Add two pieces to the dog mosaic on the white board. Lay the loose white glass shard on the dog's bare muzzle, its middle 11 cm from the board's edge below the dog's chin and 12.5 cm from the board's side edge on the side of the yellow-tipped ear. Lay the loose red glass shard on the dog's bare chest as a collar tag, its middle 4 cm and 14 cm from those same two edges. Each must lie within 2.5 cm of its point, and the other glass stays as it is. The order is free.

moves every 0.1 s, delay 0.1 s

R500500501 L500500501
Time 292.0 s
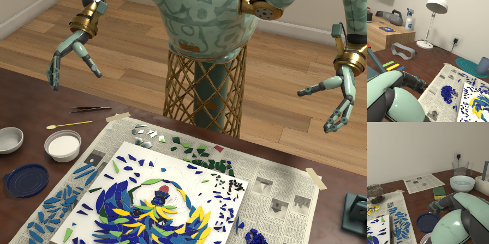C543 R441628420533566433409503458081t513490603i518589604m503590605e428562493 L571631398418551475462484591081t513510603i518411604m503411605e573561430

Lm500501500
R499500502 Li498500500m500516499
R499500502 L499499502i496500500m500537488
L499499502i496500500m501548468
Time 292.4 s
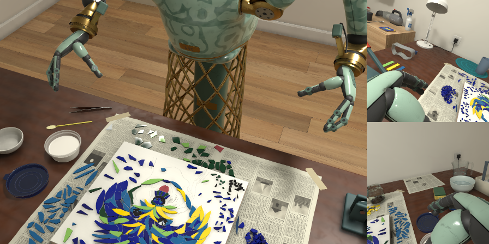C543 R441628420533567433409503458081t513490603i518589604m503590605e428562493 L571631398418551475462484591081t513510603i517411604m503419605e573561430

Li497500500m502538462
Lm502518471
hold
Lm500502494
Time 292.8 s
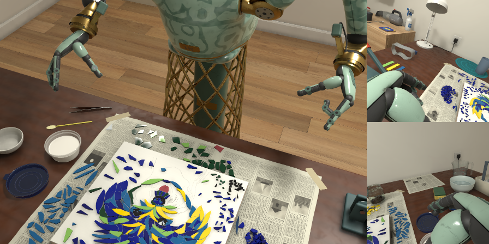C543 R441628420533567433409503458081t513490603i518589604m503590605e428562493 L571631398418552475462484591061t513510603i513411604m505463568e573561430

Lt500499500m500500496
L493504503499503498500t500492501i499508501m500500497
L484510504498509496500t500489498i499511497
L478514505497513495500t500486492i500513493
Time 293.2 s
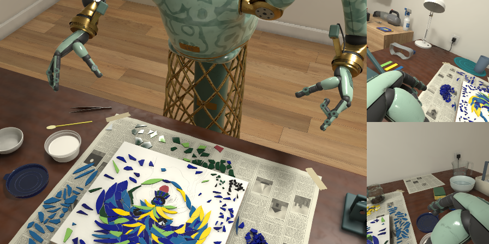C543 R441628420533567433409503458081t513490603i518589604m503590605e428562493 L569632399418553478465485593055t513506604i513415605m505463563e573561430

L477515505496515494500t500487487i500512486
L478515505496516493500t500490488i501510489
L479514505497516493500t500489492i500510493
L480513505497516493500t501490497i501510498
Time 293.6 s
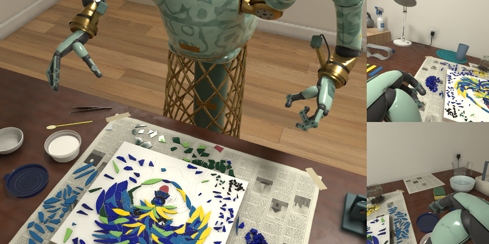C543 R441628420533567433409503458081t513490603i518589604m503590605e428562493 L560639401420560493486493599031t513491592i513432592m505463563e573564426

L481513504496516493500i501505500
L482513504496516493500t501497500i501505500
L483512504497517493500t500499500i500503500
L483512504497517493500i500503500
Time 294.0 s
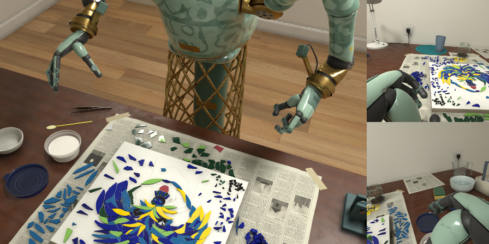C543 R441628420533567433409503459081t513490603i518589604m503590605e428562493 L551645403427568509510498599019t514483591i514439591m505463563e570567423

L483513504496516493500t500499500
L482513505496516493500
L482513505496516493500t500496499i501505499m500500498
L482514504496516493500t500498500i500501500m500500499
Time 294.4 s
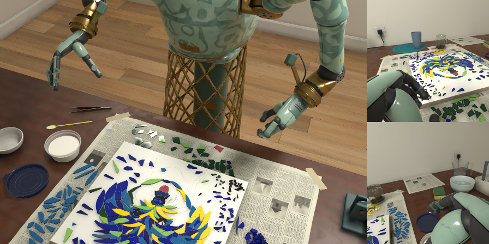C543 R441628420533567433409503459081t513490603i518589604m503590605e428562493 L544651405439576522535501594017t514482591i514442591m505463563e565570419

L482515504497516494500t500496499i500504499
L481517504497516494500t500499500i499498500m500500501
L479518505496516493500
L480518505496514494500
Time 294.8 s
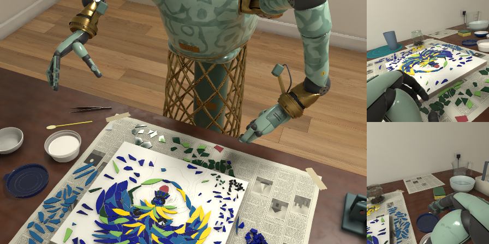C543 R441628420533567433409503459081t513490603i518589604m503590605e428562493 L536659406453583531557501582012t514479590i514444591m505463562e559573416

L482516504497511495500
L488511503498507497500t500501500
L496505502
L500501501
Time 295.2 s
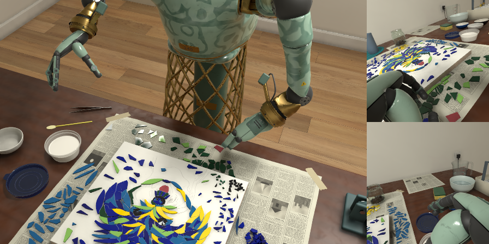C543 R441628420533567433409503459081t513490603i518589604m503590605e428562493 L530665408463586534568500573014t514479590i514442591m505463562e552577414

L501500501500500500500
hold
L497505505t500499500i500501500
L491512511t500496499i500503499m500500497
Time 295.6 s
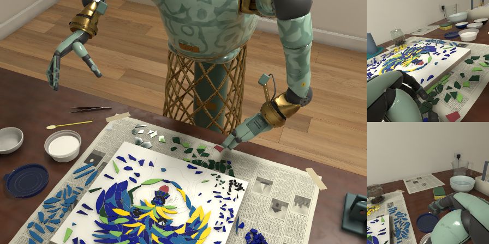C543 R441628420533567433409503458081t513490603i518589604m503590605e428562493 L530666408463586534569500573014t514480590i514442591m505463562e551578414

L488519514t500499500i500501500m500500499
L489523513500499500500t500497499i500503499m500500498
L492522510t500500501i500500501m500500501
L496517506t500498500i500503500m500500499
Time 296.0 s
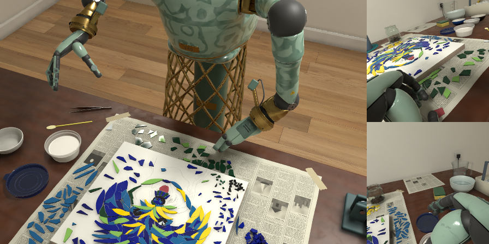C543 R441628420533567433409503458081t513490603i518589604m503590605e428562493 L525674413463586534568500573011t514477590i515444591m505463561e550584411

L499511503t501501501i500499501m500500502
L500506501t500501500
hold
hold
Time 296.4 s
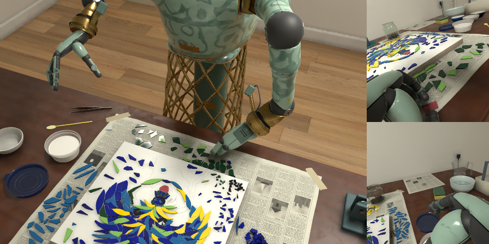C543 R441628420533567433409503458081t513490603i518589604m503590605e428562493 L524679414463586534568500573011t514477590i515444591m505463562e550590410

hold
hold
hold
L501500502
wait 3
L500501501
hold
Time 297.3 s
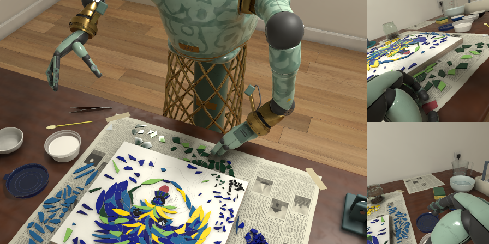C543 R441628420533567433409503458081t513490603i518589604m503590605e428562493 L525678414463586534568500573011t514477590i515444592m505463563e550590410

L500501501
hold
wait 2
L501501501
L501502501
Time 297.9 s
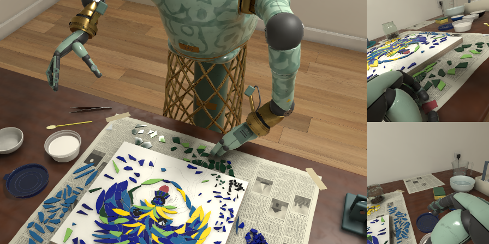C543 R441628420533567433409503458081t513490603i518589604m503590605e428562493 L524679414463586534568500573011t514477590i515444592m505463563e550591410

hold
hold
L500500501t500496500i500504500
Li500505500
hold
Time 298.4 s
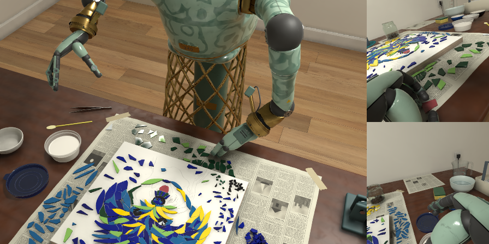C543 R441628420533567433409503458081t513490603i518589604m503590605e428562493 L525679414463586534568500573009t514476590i515445592m505463563e550591410

Lt501497500i501505500
Li501505500
Lt500498500i500505500
Lt500502500i500501500
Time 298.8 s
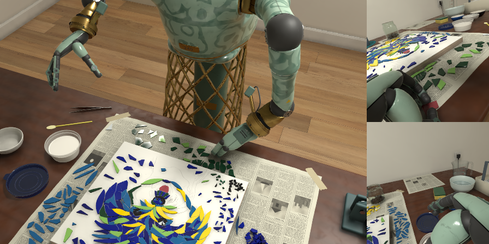C543 R441628420533567433409503458081t513490603i518589604m503590605e428562493 L525679414463586534568500573004t515473590i515450592m505463563e550591410

Lt500499499i500502498m500500499
Lt500498498i501503497m500500497
Lt500496498i501504498
Lm500500497
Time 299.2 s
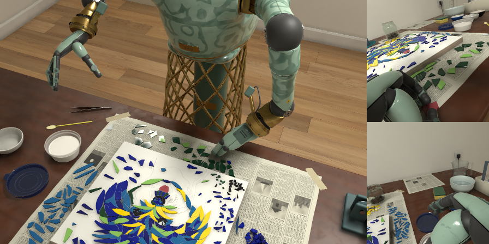C543 R441628420533567433409503458081t513490603i518589604m503590605e428562493 L525679414463586534568500573004t515474590i515451591m505463561e550591410

Lm500500497
hold
L500499501m500500497
L500494501
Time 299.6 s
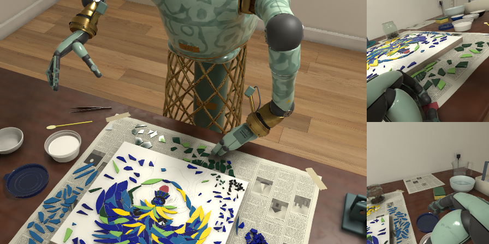C543 R441628420533567433409503458081t513490603i518589604m503590605e428562493 L525679414463586534568500573004t515474590i516451592m506463558e550591410

L500488501500499500500
L500479500500493500500m500500498
L498472498500487500500
L493474492500484500500
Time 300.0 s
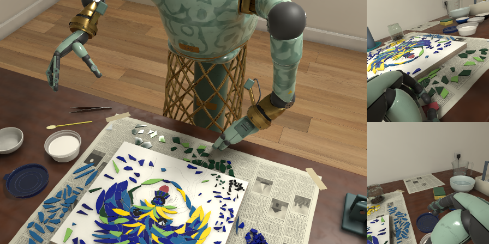C543 R441628420533567433409503458081t513490603i518589604m503590605e428562493 L524672413461586531562500578004t514474590i516451592m506463555e550585411

L487481486500482500500
L484489482500481500500
L484494481500481500500
L484497481500481500500
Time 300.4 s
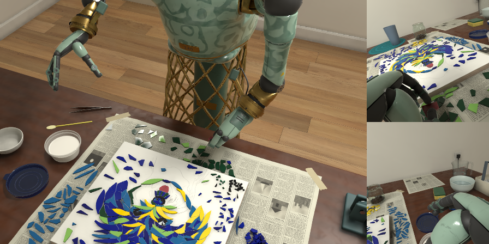C543 R441628420533567433409503459081t513490603i518589604m503590605e428562493 L518665406454587520539500592004t514474590i516451592m506463554e547576415

L484499482499481500500
L484500482499481500500
L485501481499481500500
L484502479500481500500
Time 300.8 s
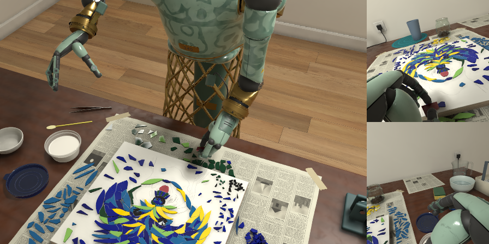C543 R441628420533567433409503459081t513490603i518589604m503590605e428562493 L511665397451587506511500599004t514474590i516451592m506463554e539575417

L483505479500481500500
L485512482499482501500
L488518486499485501500
L494518492500491500500
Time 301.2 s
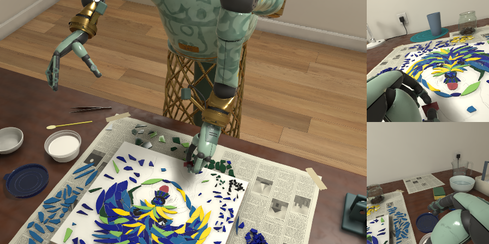C543 R440628420533566433409503459081t513490603i518589604m503590605e428562493 L503669389450587492484500599004t514474590i516451592m506463554e528578420

L499514498500496500500
L502509500
L502505500
hold
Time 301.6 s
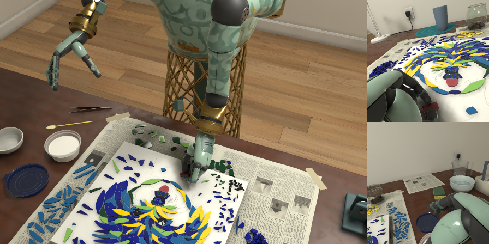C543 R440628420533566433409503458081t513490603i518589604m503590605e428562493 L502674387451587489478500598004t514474590i516451592m506463554e524584420

hold
L501500501
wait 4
L502500500
hold
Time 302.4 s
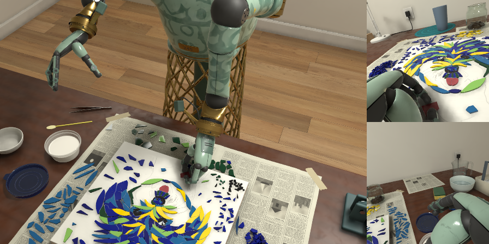C543 R440628420533566433409503458081t513490603i518589604m503590605e428562493 L502675387451587489478500598004t514474590i516451592m506463554e524585420

hold
hold
Lt501498499i500502499
Lt501500500i500501500
Lt500502500i500498500
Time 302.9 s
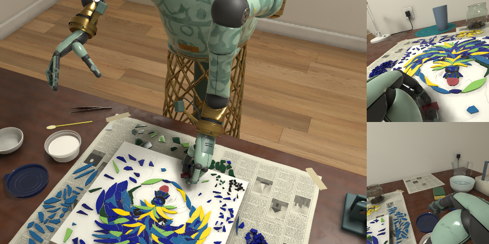C543 R440628420533566433409503458081t513490603i518589604m503590605e428562493 L502675387451587489478500598004t515474590i515451592m506463554e524585419

Lt499503500i500497500
Lt499502500i499495500m500500501
Lt500499500m500500504
L501496501m500500505
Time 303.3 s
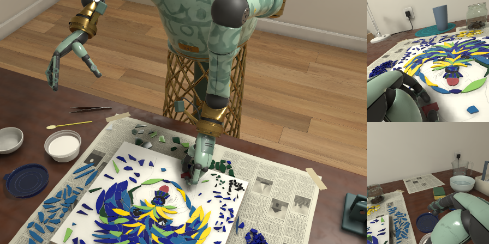C543 R440628420533566433409503458081t513490603i518589604m503590605e428562493 L502675387451587489478500598008t514477590i515448592m506463555e524585419

L501490501m500500505
L499484503500504499500t500504501i500495500m500500504
L496479505500511498500m500500503
R500499502 L492479508500516497500t500504500
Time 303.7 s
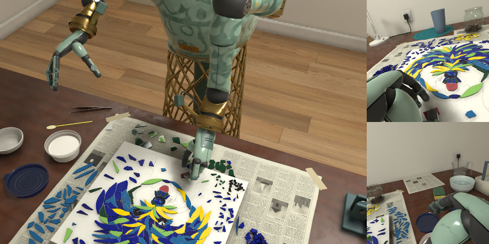C543 R440628420533566433409503458081t513490603i518589604m503590605e428562493 L502669388452587492483500599010t515476591i515444592m506463561e525581421

R497498503 L488485512500518496500
R492497505 L486490514500518496500
R487496508 L485493513500518496500e498493506
R483495510 L485495513500518496500
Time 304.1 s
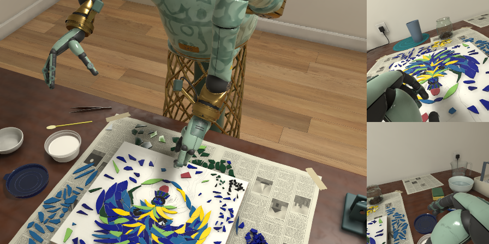C543 R438627422533566433409503458081t513490603i518589604m503590605e427562496 L496663393456590504509500600014t515479590i515442592m506463562e527573424

R480494512 L486496513499518496500
R480493511e506494516 L488497511499517497500
R483494509499500501500e523478497 L491498509499514498500
R486495509e534471482 L493499507499511498500
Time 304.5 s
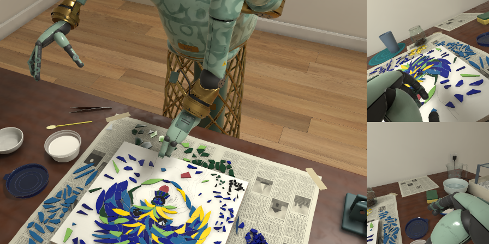C543 R429625426533566432409503458081t513490603i518589604m503590605e427561506 L490662398464592513535500594014t515479590i515442592m506463562e526571426

R486495509e531477481 L493499507499511498500
R482494511e523486485 L491499509499514497500
R479494513e515492490 L488499512499517497500
R481494512501500499500e509496494 L487498512498518497500
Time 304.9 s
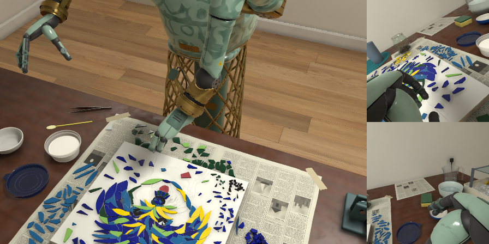C543 R421623431532566433409502458081t513490603i518589604m503590605e440551500 L486662402471594518553500585014t515479590i515442592m506463562e527571426

R485495510e504498496 L488499512497518497500
R490496507e501500497 L488499512497518497500
R495498504e500501497 L488499511497518498500
L489499511497518498500
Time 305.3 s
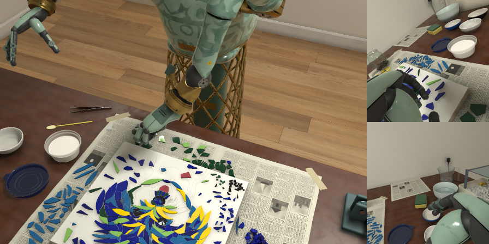C543 R414621435533567433409503458081t513490603i518589604m503590605e443550499 L480661407481596520574500567014t515479590i515442592m506463562e527571425

L489500511497518498500
L488500511497518498500
R501499501 L488500512497518498500
L488501513497518499500
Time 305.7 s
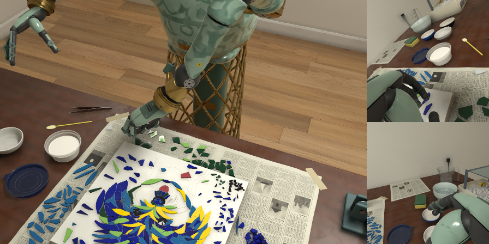C543 R414621435533567433409503458081t513490603i518589604m503590605e443550499 L475661411490598520589500545014t515479590i515442592m506463562e530573422

L488501513496518499500
L488500513496518499500
L488500513496518500500
L488501512496517500500
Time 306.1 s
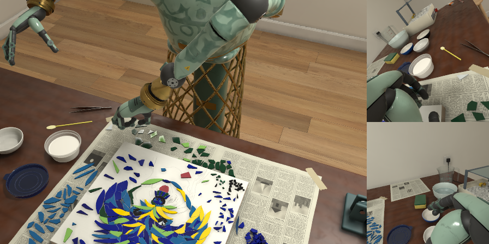C543 R414621435533566433409503458081t513490603i518589604m503590605e443550499 L469661416497599515598500518014t515479590i515442592m506463562e533580417

L488501513496517500500
L487501514496518500500
L486501515496518501500
L486501516496518501500
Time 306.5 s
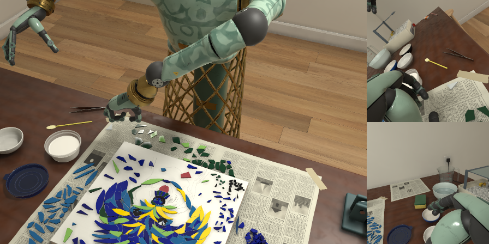C543 R414621435533567433409503458081t513490603i518589604m503590605e443550499 L463662421501600509600499492014t515479590i515442592m506463562e534590413

L486502516496518501500
L485502516497518502500
L484502516497518502500
L484502517496516502500
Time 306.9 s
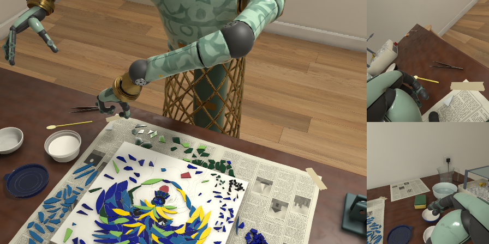C543 R414621435533567433409503458081t513490603i518589604m503590605e443550499 L456663428501600504594500465014t515479590i515442592m506463562e528598415

L486502515497513502500
L493501508
L499500503
L502499501500500500500
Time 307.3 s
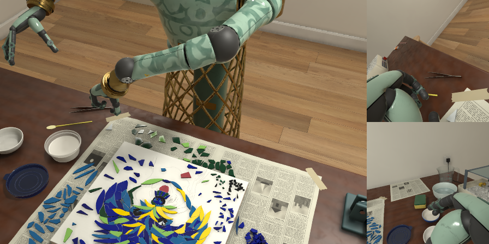C543 R414621435533566433409503458081t513490603i518589604m503590605e443550499 L451664432500600500587500451014t515479590i515442592m506463562e522603418

hold
hold
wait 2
R502499501
hold
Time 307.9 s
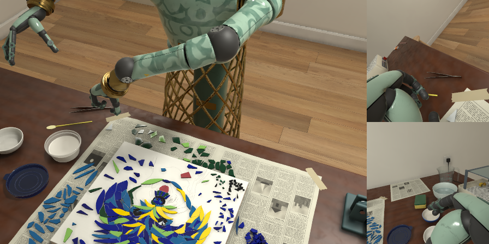C543 R414621435533566433409503458081t513490603i518589604m503590605e443550499 L451664432500600500587500451014t515479590i515442592m506463562e522603418

hold
R502500501 L502511500t500499500i500502500
L501522498500499500500t500498500i500502499
L501528498t500499500i499500500
L502528499499498500500t500498499i500502499
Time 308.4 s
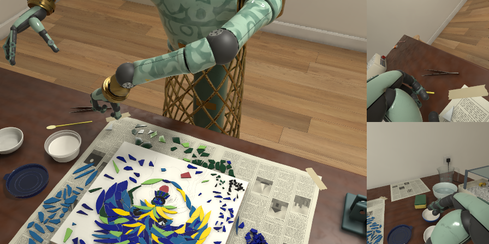C543 R414621435533567433409503458081t513490603i518589604m503590605e443550499 L451668432500600501588500452013t515479590i515443592m506463562e521606419

L502521500t500501500i499500500
L502514500t500499499i501503499
L502508501t500497499i501504499m500500497
L502504501t500500501i500500501m500500501
